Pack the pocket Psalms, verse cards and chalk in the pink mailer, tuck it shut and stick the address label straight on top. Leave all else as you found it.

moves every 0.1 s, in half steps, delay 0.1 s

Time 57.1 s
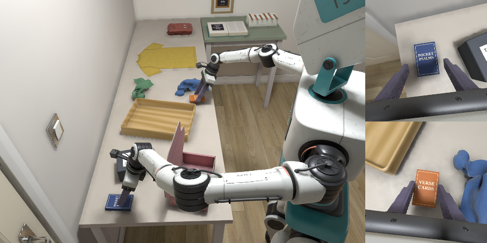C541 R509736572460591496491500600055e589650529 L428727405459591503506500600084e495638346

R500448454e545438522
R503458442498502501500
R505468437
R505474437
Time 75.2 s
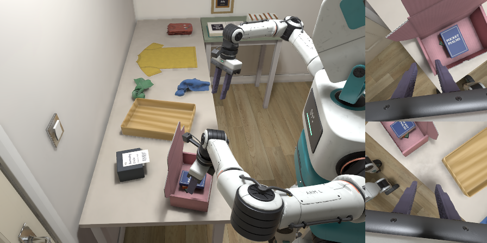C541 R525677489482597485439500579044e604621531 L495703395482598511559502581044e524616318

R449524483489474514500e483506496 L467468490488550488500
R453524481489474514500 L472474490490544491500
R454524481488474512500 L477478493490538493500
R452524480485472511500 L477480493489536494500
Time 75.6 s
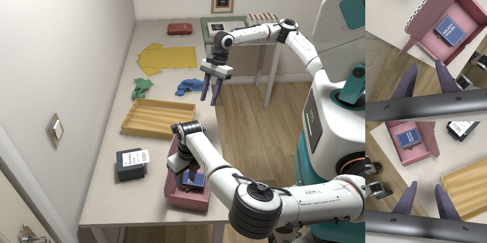C541 R515682485478594474425500566044e600623530 L489697393493599508581501558044e523617320

R450526480485470511500 L473478494489538494500
R453526481485472511500 L473478492487542495500
R457522482486474508500 L471480493487542495500
R452526480484470509500 L474484496488538497500
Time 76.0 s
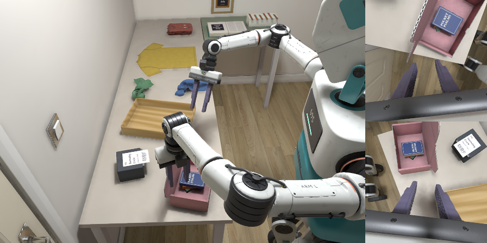C541 R504687481478588458412501548044e592627528 L484692392499600500595500531044e522617327

R444530477482466508500 L477488497488532499500
R451528478484470507500 L478492499489530500500
R465520485487480506500 L478494501491530500500
R482510495493490505500 L480498504491530500500
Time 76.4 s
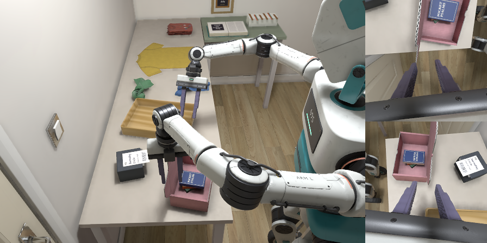C541 R493693476486581443403501526044e578634521 L478689391501600491600500505044e521617336

L481504506490528502500
L483504505490524502500
R498498501 L485500505492522501500
L490500502
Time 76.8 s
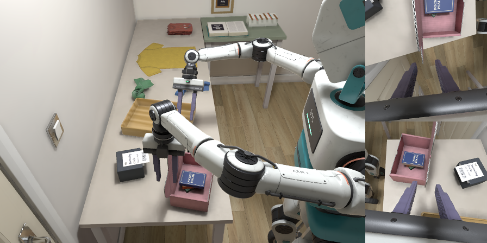C541 R491695475487579440402500521044e575636518 L474689392498599484599500484044e521618343

hold
hold
hold
R500512496e500498500 L498512501500502500500
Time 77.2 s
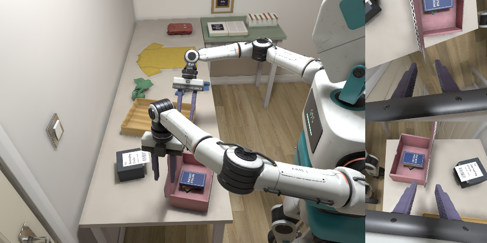C541 R491694475487579440402500521044e575636518 L473689393497598483598500479044e521618345

R498524490 L498526501
R495528485 L498534501
R494528481 L498536501
R496526480 L501534502
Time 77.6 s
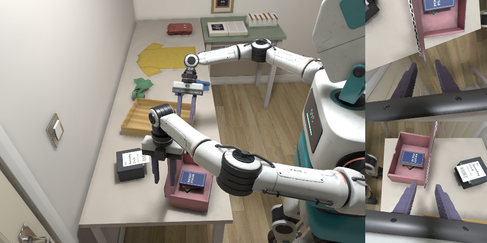C541 R490699473487579440402500522044e574637518 L472695393497598483598499478044e520621345

R496526480 L501532502
R496522482 L500530500
R498520486 L500524500e500506500
R499510492 L500514500e502498499
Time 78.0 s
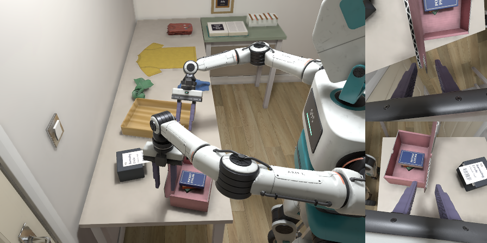C541 R489705468487579440402500522044e572640516 L472702393497598483598499478044e520624345

hold
R500500500
R500502500500500500460 L500500500500500500460
R500500500500500500460 L500500500500500500460
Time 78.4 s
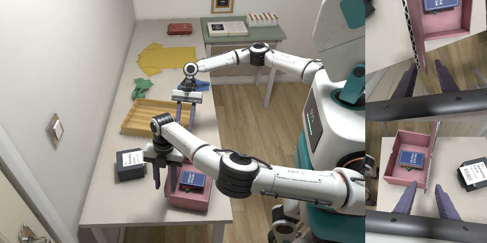C541 R489706468487579440402500522044e572641516 L472703393497598483598500478044e520624346

R500500500500500500460 L500500500500500500460
hold
R500500500500500500460
R500500500500500500479 L500500500500500500474
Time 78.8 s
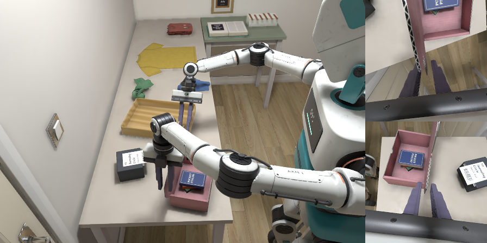C541 R489706468487579440402500522010e572641516 L472703393496598483598500478015e520624346

hold
hold
hold
hold
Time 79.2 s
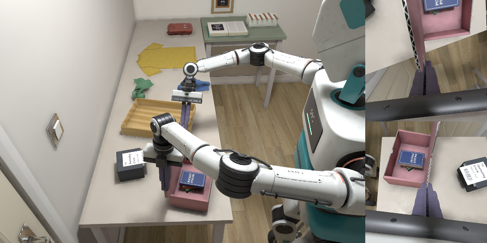C541 R489706468487579440402500521002e572641516 L472703393496598483598500478002e520624346

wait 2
R502500499500508500500 L504500498500494500500
R505500498500516500500 L506500499500486500500
R512500497500526500500 L511500500500474500500
R515500495500536500500e546480535 L515500500500464500500
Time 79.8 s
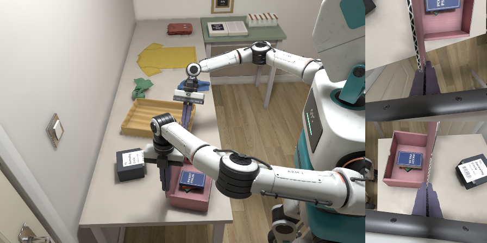C541 R490706467481579441405500530002e575640518 L473703393498598483599500486002e520624345

R518500492500546500500 L520500500500452500500
R519500489500552500500 L522500501500446500500
R518500486499550498500e537462519 L521500504500448500500e500500500
R517500484499548498500e518456507 L519500505499452498500e500500504
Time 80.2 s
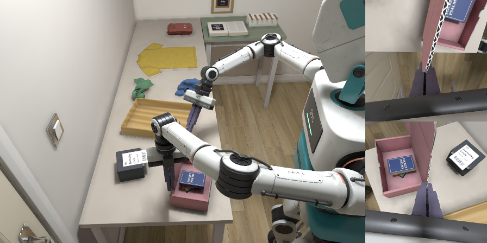C541 R494706466461579452422499562002e586635526 L478703393503599483598501522002e520624345

R517500484499546498500 L518500505499454498500
R516502482500542500500e502486499 L518500507501454502500
R514502481499540503500e503514503 L518502507502456504500
R512504482499540503500e499538503 L517502510502458504500
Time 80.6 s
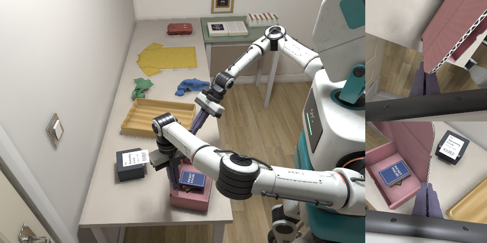C541 R498706462446578468447498585002e590628527 L482703394508599486584501554002e520624344

R514508481500544504500 L520504511503456507500
R516512478499550512500 L525508513507450512500
R518514472499554518500e458576475 L530510513510444518500
R518518470497556523500 L531514515514442522500
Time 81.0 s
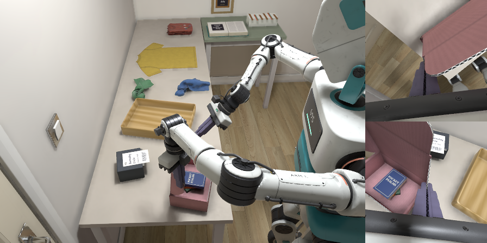C541 R501707457431572490481495598002e587637526 L487704397504600492559504581002e520622340

R517522473496554530500 L531518517518444527500
R517526475493548534500 L530522513520452531500
R518528477494538535500e458590429 L528524510521460532500
R517530484496526537500e478578440 L527528506520472535500
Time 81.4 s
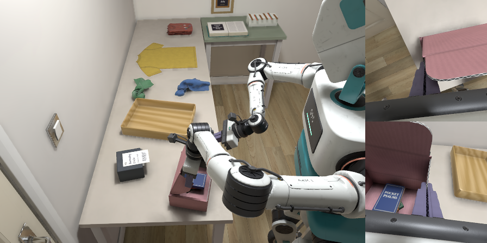C541 R505711451417552518521499598002e575659514 L493709400483598503523501597002e522616330

R518532490500516535500e496568451 L523528503517484534500
R515530495504508533500e506554463 L520528500512492532500
R514530498505504531500 L516528497508498529500
R510526498505502526500e519546479 L513524499507500525500e493520514
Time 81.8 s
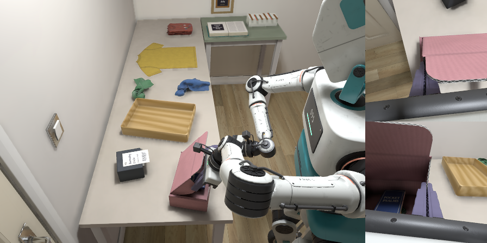C541 R508717449407527527529506595002e573674503 L498715400456589511514495599002e522615329

R508522499504500520500e526544484 L508520499506500519500e493520514
R506516499504500514500e525534491 L504514500506500513500
R504510500501500508500e517522495 L504508500503500507500
R502506499 L503504501
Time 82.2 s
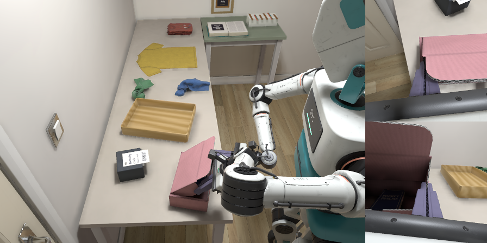C541 R510721449405511528528507596002e577682499 L500719400443581514514493599002e521620332

hold
hold
R500504500500500500500 L500500500501500497516
hold
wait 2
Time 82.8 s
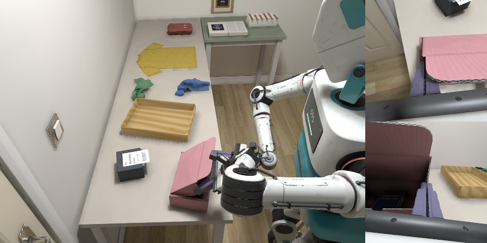C541 R510721449404510528529507596002e578684499 L500719400442580514514493599002e520620332

hold
hold
L503496501498502501500
L515486494493508503500
